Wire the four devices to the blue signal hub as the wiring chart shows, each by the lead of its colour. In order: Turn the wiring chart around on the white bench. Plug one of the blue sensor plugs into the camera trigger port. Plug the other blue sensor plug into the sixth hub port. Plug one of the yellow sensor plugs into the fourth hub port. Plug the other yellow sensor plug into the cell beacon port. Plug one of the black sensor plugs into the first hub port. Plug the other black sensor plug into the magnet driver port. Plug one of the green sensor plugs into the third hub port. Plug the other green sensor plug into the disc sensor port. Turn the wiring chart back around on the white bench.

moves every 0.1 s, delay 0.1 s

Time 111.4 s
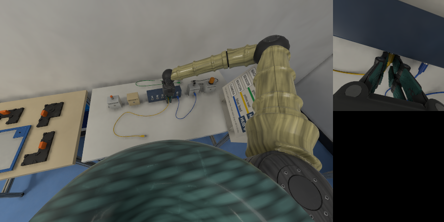C557 R509683400500600501598500522012e610568370 E486557

hold
hold
R500500499
hold
R500495499
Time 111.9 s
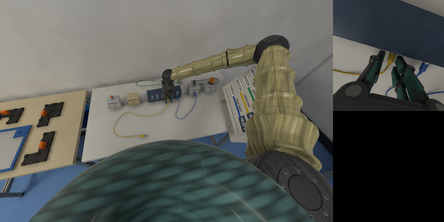C557 R508683400500600501598500522027e610568370 E486557

R500490498
R499483495501501500500e507492497
R497478490502503501500e508492496
R491480482504510504500e510494495
R485485473507516506500e508497496
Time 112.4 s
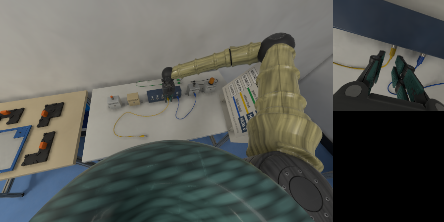C557 R507675397498600504598501518027e613565369 E486557

R480490467509521509500e508506496
R477494463510525512500e509518496
R475497459508527513500
R474497458506527514500e499528500
R473499456502527514500e495534501
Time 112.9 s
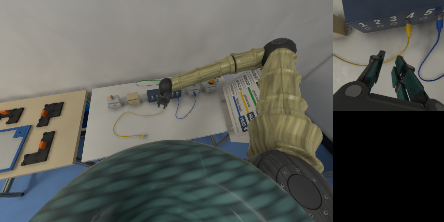C557 R496670378485596523595521476027e616570367 E486557

R473500455499527515500e491537501
R473500455497527515500e486537502
R473500454495527515500e483539502
R472501454494527515500e479541502
R472502454493527515500e477546500
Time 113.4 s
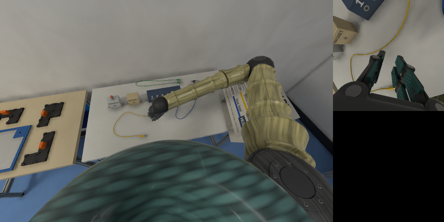C557 R481670353473591530563540434027e610589368 E486557

R473504455492526515500e474550496
R473505455492526514500e472553495
R474505457492524514500e471554491
R476505460492522513500e473551488
R482505469493517510500e479540488
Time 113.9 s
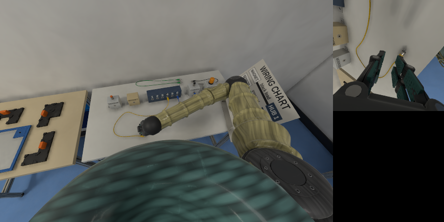C557 R467672330464588532514539409027e596616366 E486557

R488503480496511507500e486526491
R494502490498506504500e493514495
Re498505498
hold
hold
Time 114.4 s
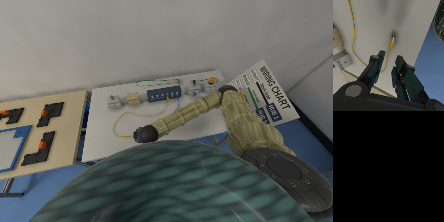C557 R462674322461586533496534406027e589628363 E486557

R499503502498500497500
R499507504495500493500
R498512507491499489500
R497515509488499485500e484494507
R497517510485500482500
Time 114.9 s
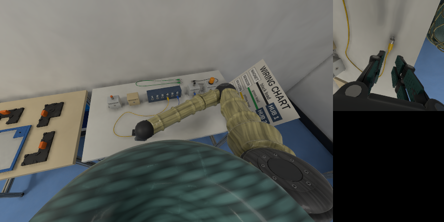C557 R462677325472593524500525403027e586626365 E486557

R497519511484500482500
R498518510487499485500
R498516507490499488500e484502502
R499515504494500493500e490506499
R499515502497501497500e496506498
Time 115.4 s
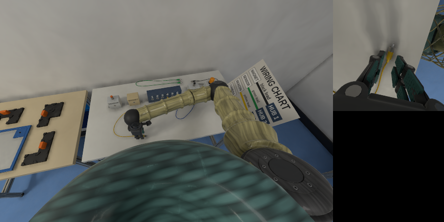C557 R461687329498600501505501400027e576625367 E486557

R500511501499500499500e499504498
R500506500e500503498
R500503499
R500501499501500500472
R500500500
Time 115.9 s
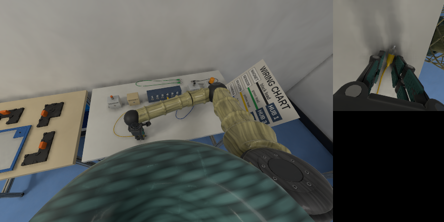C557 R461692329500600500505500400027e575627367 E486557

R500499500500500500500
R500500500
hold
hold
hold
Re498494503
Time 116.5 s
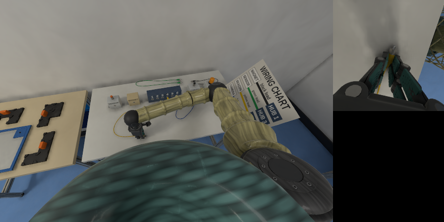C557 R461691330500600500505500400012e575627367 E486557

Re495483509
Re493474513
Re491470514
Re491470513
Re490470512
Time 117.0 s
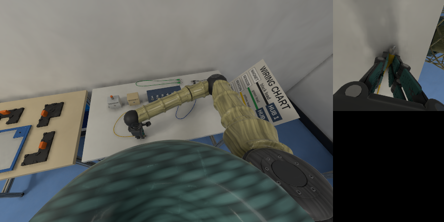C557 R461691330500600500505500400012e572617371 E486557

R500500499e489470511
Re488470510
Re487471509
Re487472508
R500500500
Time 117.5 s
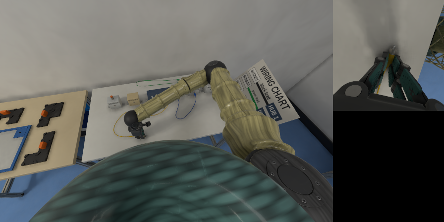C557 R461691329500600500505500400012e566601377 E486557

hold
hold
R500495500
R502490501
R508484505501497500500
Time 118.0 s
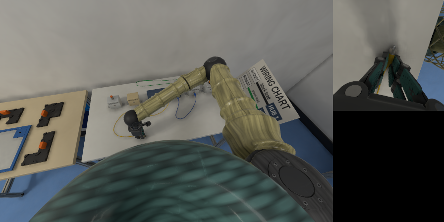C557 R461690329500600500505500400012e564596378 E486557

R517481510502494501500
R529482517504490501500e534476501
R539485523506486502500e546473498
R545486526507484502500e552472494
R546486526507483501500e554471491
